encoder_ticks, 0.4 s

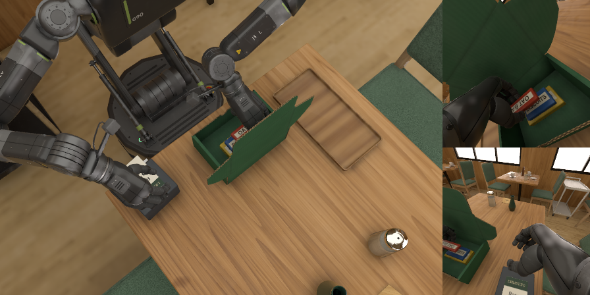R joints 62 70 -35 112 86 -66 46, 505 -268 963, 0 53 -85, 100 1 0, 33, tips 15 23 124, 21 70 125, 4 71 125, -12 71 122, -27 73 109. L joints 112 17 -110 111 56 -81 98, 497 23 841, 6 14 -99, -100 2 -6, 27, tips 15 -25 125, 20 -67 126, 4 -67 125, -13 -63 121, -28 -64 110. Torso joints 191. Base. Camera 808 -312 1891, -28 21 -94, 63 78 -1
2756,2848,1650,3324,3029,1302,2571,33,15,23,124,21,70,125,4,71,125,-12,71,122,-27,73,109,3323,2240,791,3313,2681,1124,3163,27,15,-25,125,20,-67,126,4,-67,125,-13,-63,121,-28,-64,110,191,0,0,2048

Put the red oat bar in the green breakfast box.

2758,2847,1650,3325,3029,1301,2573,33,15,23,125,21,70,125,4,71,125,-13,71,122,-27,73,109,3265,2177,774,3259,2635,1116,3204,13,14,-41,121,20,-57,123,4,-63,124,-12,-61,121,-28,-64,110,191,0,0,2048
